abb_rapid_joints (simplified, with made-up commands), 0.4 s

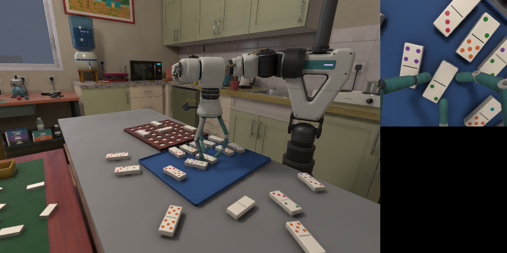R joints 78 65 -72 109 -96 95 50, 472 -274 26, -1 0 -100, -99 11 1, 47, tips 0 -31 199, 26 15 199, -26 15 199. Torso joints 278. Base. Camera 1035 11 330, -80 -52 -30, -55 84 2
MoveAbsJ [78.2,64.8,-72.2,109.4,-96.4,94.5,49.6], v10, fine, tool0;
g_MoveTo 47.4;
Set_thumb [0.0,-30.6,199.3];
Set_index [25.8,15.1,199.3];
Set_middle [-25.8,14.9,199.0];
Set_torso [277.9];
Set_base [0.0,0.0,0.0];

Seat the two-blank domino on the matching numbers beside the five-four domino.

MoveAbsJ [77.9,64.8,-72.3,109.3,-96.6,94.2,49.5], v10, fine, tool0;
g_MoveTo 46.3;
Set_thumb [0.0,-28.0,199.3];
Set_index [23.9,14.1,199.3];
Set_middle [-23.9,13.9,199.0];
